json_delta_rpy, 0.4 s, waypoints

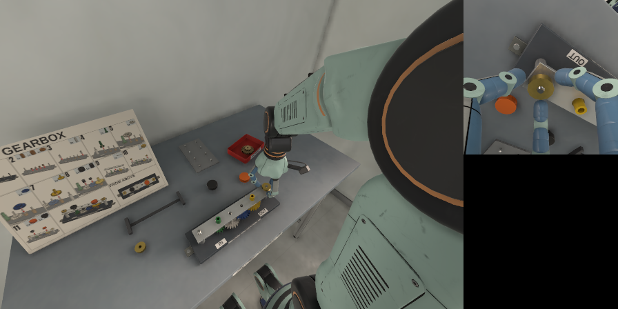R 258 -144 85, 0 0 -100, -6 100 0, 38, tips 0 -27 147, 23 13 147, -24 14 146. Base. Camera 46 161 569, 58 -43 -69, -60 -80 0

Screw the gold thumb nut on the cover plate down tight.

{"arm": {"position": {"x": -0.7, "y": 0.6, "z": 0.0}, "rotation": {"roll": 0.0, "pitch": 0.0, "yaw": 40.0}, "grip": 0.15, "thumb": {"thumb_x": 0.0, "thumb_y": 10.5, "thumb_z": 0.0}, "index": {"index_x": -9.2, "index_y": -4.9, "index_z": 0.1}, "middle": {"middle_x": 6.7, "middle_y": -4.1, "middle_z": 0.8}}}
